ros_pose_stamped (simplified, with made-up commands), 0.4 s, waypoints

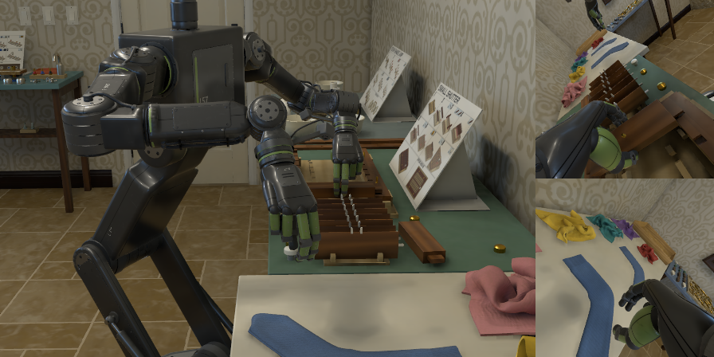R 537 -399 155, 0 0 -100, 77 -64 0, 32, tips 15 24 124, 24 70 125, 6 70 125, -10 40 67, -21 39 59. L 341 190 58, -2 0 -100, -49 87 1, 44, tips 16 -17 124, 24 -76 125, 6 -76 125, -10 -43 56, -22 -41 51. Base. Camera 1007 -1282 588, -49 82 -30, 86 51 -2
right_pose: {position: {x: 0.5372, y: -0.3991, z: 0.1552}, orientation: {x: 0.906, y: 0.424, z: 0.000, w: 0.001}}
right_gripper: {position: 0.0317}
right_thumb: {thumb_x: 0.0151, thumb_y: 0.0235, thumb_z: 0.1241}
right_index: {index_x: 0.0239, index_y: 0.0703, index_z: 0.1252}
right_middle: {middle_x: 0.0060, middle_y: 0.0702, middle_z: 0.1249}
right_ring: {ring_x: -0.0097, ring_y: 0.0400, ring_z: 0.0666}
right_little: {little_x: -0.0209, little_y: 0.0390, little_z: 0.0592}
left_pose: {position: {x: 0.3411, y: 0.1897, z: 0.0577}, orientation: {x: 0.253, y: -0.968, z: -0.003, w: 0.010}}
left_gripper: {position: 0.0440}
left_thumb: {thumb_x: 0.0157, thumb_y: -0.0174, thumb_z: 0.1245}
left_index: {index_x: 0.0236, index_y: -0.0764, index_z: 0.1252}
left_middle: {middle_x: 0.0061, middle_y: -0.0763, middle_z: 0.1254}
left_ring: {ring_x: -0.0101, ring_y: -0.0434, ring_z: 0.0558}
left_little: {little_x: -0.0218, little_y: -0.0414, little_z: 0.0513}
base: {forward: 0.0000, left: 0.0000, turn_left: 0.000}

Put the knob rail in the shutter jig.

right_pose: {position: {x: 0.5367, y: -0.3992, z: 0.1559}, orientation: {x: 0.906, y: 0.424, z: -0.001, w: 0.001}}
right_gripper: {position: 0.0321}
right_thumb: {thumb_x: 0.0152, thumb_y: 0.0235, thumb_z: 0.1241}
right_index: {index_x: 0.0239, index_y: 0.0702, index_z: 0.1254}
right_middle: {middle_x: 0.0060, middle_y: 0.0711, middle_z: 0.1255}
right_ring: {ring_x: -0.0098, ring_y: 0.0398, ring_z: 0.0661}
right_little: {little_x: -0.0213, little_y: 0.0390, little_z: 0.0598}
left_pose: {position: {x: 0.3395, y: 0.1896, z: 0.0578}, orientation: {x: 0.252, y: -0.968, z: -0.003, w: 0.010}}
left_gripper: {position: 0.0302}
left_thumb: {thumb_x: 0.0170, thumb_y: -0.0494, thumb_z: 0.1155}
left_index: {index_x: 0.0226, index_y: -0.0601, index_z: 0.1223}
left_middle: {middle_x: 0.0056, middle_y: -0.0613, middle_z: 0.1214}
left_ring: {ring_x: -0.0104, ring_y: -0.0428, ring_z: 0.0559}
left_little: {little_x: -0.0211, little_y: -0.0405, little_z: 0.0522}
base: {forward: 0.0004, left: -0.0006, turn_left: 0.000}
